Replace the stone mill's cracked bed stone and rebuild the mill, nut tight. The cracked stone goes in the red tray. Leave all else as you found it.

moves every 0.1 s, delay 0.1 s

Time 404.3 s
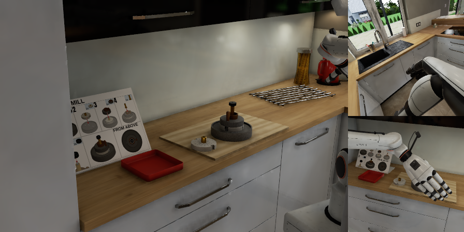C518 R681609687506569572599507485136t521485675i530648677m506649678r482650673l460647646e648562539

hold
B505500500
B518498500
B533497500
B545496500
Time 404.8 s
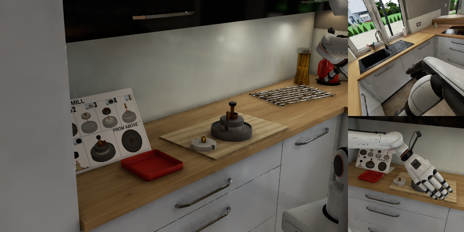C518 R679609691506569572599507485136t521485675i530648677m506649678r482650673l460647646e647562542

B550495499
B548495499
B537497500
B523498500
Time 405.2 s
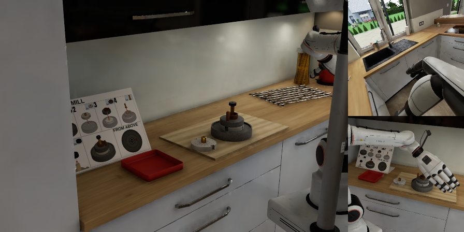C518 R671609711506569572599507485136t521485675i530648677m506649678r482650673l460647646e639562561

hold
hold
hold
hold
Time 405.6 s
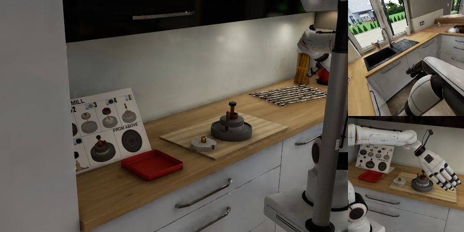C518 R670609714506569572599507485136t521484675i530648677m506649678r482650673l460647646e637562566

hold
hold
hold
R494502502499497499500t500501501i500499501m500498500r500498500l500499501
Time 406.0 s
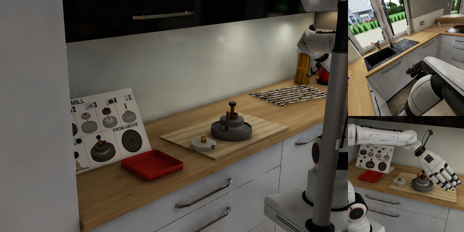C518 R670609714506569572599507485136t521484675i530648677m506649678r482650673l460647646e637562566

R486505506497494498500t500507501i500493501m500493500r500493500l500495503
R476509510495490496500t500511501i500488501m500488500r500488500l500492504
R468512513494486494500t500514501i500490500m500488500r500488500
R465513515493483494500t500513500m500488500r500488500l501493503
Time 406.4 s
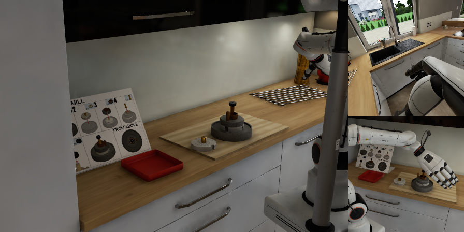C518 R662612717502573568600502496123t522494677i530637680m506640678r482640673l460640649e638562568

R464513515492483494500t500512500i500494499m500488500r500488500
R463513515493483494500t500512500i500489500m500488500r500488500l500496502
R463514516493483494500t500513500i500489500m500488500r500488500l500493503
R464513516493483495500t500511500i500489500m500488500r500488500l500488504
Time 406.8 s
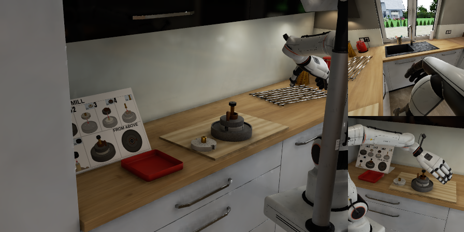C518 R645619724494581559597492521095t522509677i530627678m506625678r482625673l461635652e639561574

R464513515493483495500t500510500i500489500m500488500r500488500l500484503
R463513515493483494500t500509500i500489500m500488500r500488500l500485501
R462513516493483494500t500509500i500488500m500488500r500488500l500489500
R462513516493483495500t500509500i500488500m500489500r500489500l500490499
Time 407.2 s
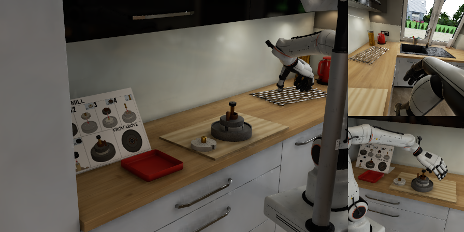C518 R631625729489587548590488543071t522521677i530615678m506611678r482611673l461618656e638559582

R463513515493483495500t500509500i500489500m500495500r500495500l500490500
R464513516493483495500t500502500i500494500m500496500r500497500l500496500
R463513516493483495500t500503500i500497500l500496500
R463513516493483494500i500498500
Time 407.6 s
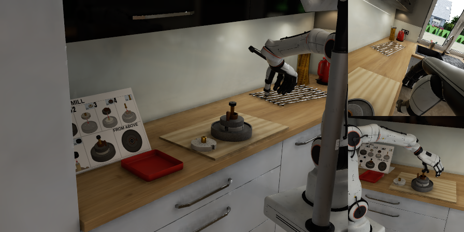C518 R612632737487594532573487568049t522530677i530601678m506601678r482601673l461606655e635559593

R462513516493483494500t500509498i500494499m500497499
R462513516493483495500t500501500i500499500m499500500
R462513515493484495500i500501500m500501500
R462513516494484495500t500497501
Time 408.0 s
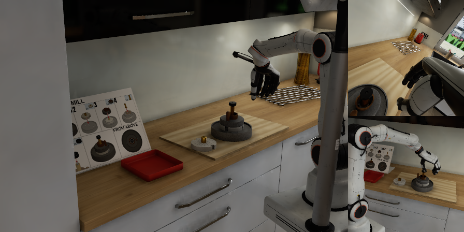C518 R595639743491598517552490585042t522535676i530598678m505599678r482601673l461604655e629561606

R462513516494483495500
R463513515493483495500
R465512515494485496500
R472510512496488497500
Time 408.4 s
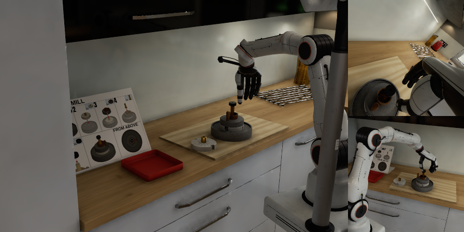C518 R580644749497600505531496595046t521533677i530600678m506600678r482601673l461604655e622565620

R482506507497492498500
R492501503499496500500
hold
Rt503503500
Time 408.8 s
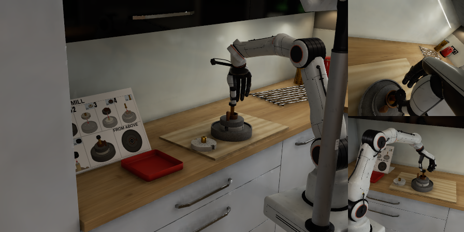C518 R572648752501600499518501598048t519531677i530600678m506600678r482601673l461604655e617569628

Rt504503500
R500500500t504504500
R498500497t505505500
R495501494
R495507493t505505499
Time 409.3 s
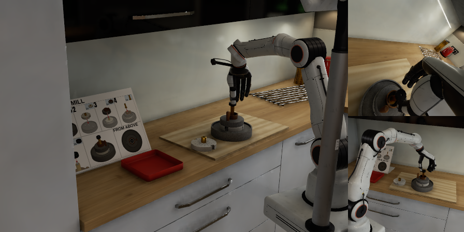C518 R571648752500600500518500598048t519530677i530600678m506600678r482601673l461604655e617569627

R496513494t502502499
R499512496t499499500
R501507498t497497500
R501502499
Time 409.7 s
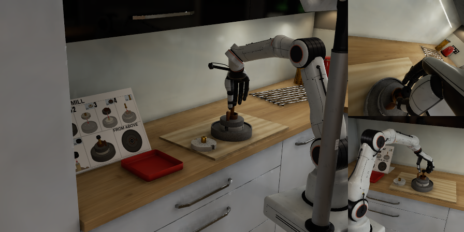C518 R569652750500600500518500598043t524536676i530600678m506600678r482601673l461604655e617569626

R501500499
hold
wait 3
R502498499
hold
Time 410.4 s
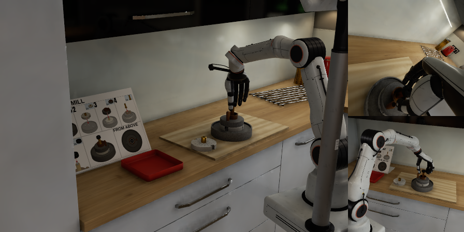C518 R569653749500600500519500598046t521533676i530600678m506600678r482601673l461604655e617569626

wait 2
Rt500502500i500497500m500497500r500497500l500497500
Rt500508500i500491500m500492500r500492500l500491500
R501499499t500511500i500488500m500488500r500488500l500488500
Rt500510500i500495500m500490500r500495500l500495500
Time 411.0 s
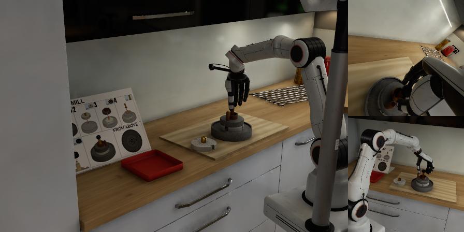C518 R569653749500600500519500598040t522535676i530597678m506597678r482598673l461600655e617569626

Rt500503500i500495500m500495500r500495500l501495500
Rt500503499i500496499r500495500l500495500
Rt501518494i500488496m500495497r500493500l500493500
Rt503531489i499483494m500492496
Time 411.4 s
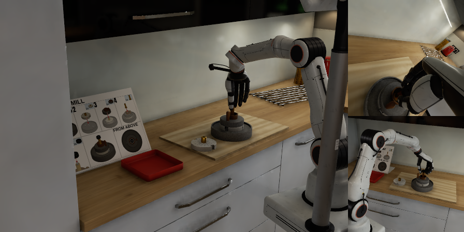C518 R569653749500600500519500598025t522542676i530589678m506589678r482589673l461591655e617569626

R501498499500498500500t502524492i499487496m500493497
R501497499500486500500t502519494i499490497m500495498
R502496499500474500500t502520494i499488496
R502495500501471501500t501520494i499487496m501495498
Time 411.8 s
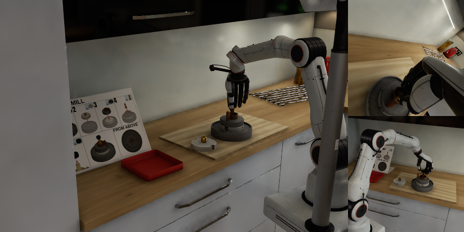C518 R569654749500600499510501600017t522548675i530586677m505587677r482584673l461587655e618568626

R503495501501473501500t499520494i500486496m501493498r500499500l500499500
R503494501501474501500t497517494r500498500l500498500
R503494501501475502500t495514495i500488496
R504494502501475502500t494509497i499493498m500496499
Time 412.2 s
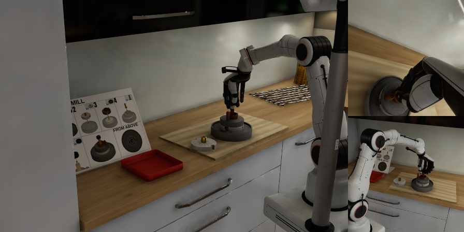C518 R569654748502600499469502595011t527552674i530583677m506586677r482583673l461586655e622567625

R505494503501475502500t492505499i499497499m500497499
R505494502501474502500t490502499i499499500m500498499
R506494503501473502500t489500500i500499500m501499499
R505494503500470502500t491499499i500501500
